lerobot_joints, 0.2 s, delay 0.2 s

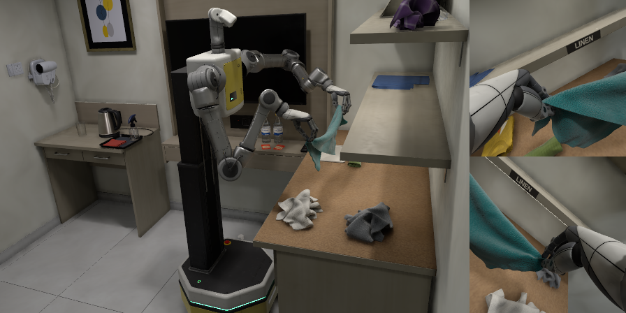R joints 15 13 -26 144 -4 -104 25, 509 -163 308, 25 3 -97, 96 13 25, 2, tips 19 50 133, 25 69 135, 6 69 136, -11 63 132. L joints 39 80 -60 131 22 -42 85, 591 255 308, 19 -29 -94, -97 11 -23, 0, tips 17 -41 135, 26 -55 136, 6 -54 136, -11 -51 132. Torso joints 865. Base. Camera 884 -1787 887, -37 85 -36, 92 38 -7
{"right_j1.pos": 15.0, "right_j2.pos": 12.7, "right_j3.pos": -25.7, "right_j4.pos": 143.8, "right_j5.pos": -3.8, "right_j6.pos": -103.8, "right_j7.pos": 25.0, "right_grip.pos": 2, "right_thumb_x.pos": 18.6, "right_thumb_y.pos": 50.5, "right_thumb_z.pos": 133.2, "right_index_x.pos": 25.1, "right_index_y.pos": 68.9, "right_index_z.pos": 134.9, "right_middle_x.pos": 6.1, "right_middle_y.pos": 68.7, "right_middle_z.pos": 136.3, "right_ring_x.pos": -11.2, "right_ring_y.pos": 62.9, "right_ring_z.pos": 131.6, "left_j1.pos": 38.9, "left_j2.pos": 79.6, "left_j3.pos": -60.0, "left_j4.pos": 130.8, "left_j5.pos": 22.4, "left_j6.pos": -42.0, "left_j7.pos": 85.4, "left_grip.pos": 0, "left_thumb_x.pos": 16.9, "left_thumb_y.pos": -41.2, "left_thumb_z.pos": 135.3, "left_index_x.pos": 26.4, "left_index_y.pos": -54.7, "left_index_z.pos": 135.9, "left_middle_x.pos": 6.2, "left_middle_y.pos": -54.4, "left_middle_z.pos": 135.5, "left_ring_x.pos": -11.1, "left_ring_y.pos": -51.2, "left_ring_z.pos": 131.6, "t1.pos": 864.8, "forward.pos": 0.0, "left.pos": 0.0, "turn_left.pos": 0.0}

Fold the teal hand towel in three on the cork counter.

{"right_j1.pos": 11.3, "right_j2.pos": 12.0, "right_j3.pos": -28.3, "right_j4.pos": 142.6, "right_j5.pos": -4.7, "right_j6.pos": -103.2, "right_j7.pos": 25.2, "right_grip.pos": 0, "right_thumb_x.pos": 21.6, "right_thumb_y.pos": 78.5, "right_thumb_z.pos": 118.2, "right_index_x.pos": 22.8, "right_index_y.pos": 53.5, "right_index_z.pos": 129.4, "right_middle_x.pos": 6.5, "right_middle_y.pos": 56.4, "right_middle_z.pos": 131.2, "right_ring_x.pos": -11.2, "right_ring_y.pos": 62.8, "right_ring_z.pos": 131.6, "left_j1.pos": 34.1, "left_j2.pos": 79.5, "left_j3.pos": -60.5, "left_j4.pos": 130.7, "left_j5.pos": 18.5, "left_j6.pos": -40.8, "left_j7.pos": 85.0, "left_grip.pos": 0, "left_thumb_x.pos": 21.4, "left_thumb_y.pos": -77.6, "left_thumb_z.pos": 117.8, "left_index_x.pos": 19.8, "left_index_y.pos": -33.6, "left_index_z.pos": 125.5, "left_middle_x.pos": 5.6, "left_middle_y.pos": -44.0, "left_middle_z.pos": 130.0, "left_ring_x.pos": -11.1, "left_ring_y.pos": -51.8, "left_ring_z.pos": 131.4, "t1.pos": 864.7, "forward.pos": 0.0, "left.pos": 0.0, "turn_left.pos": 0.0}
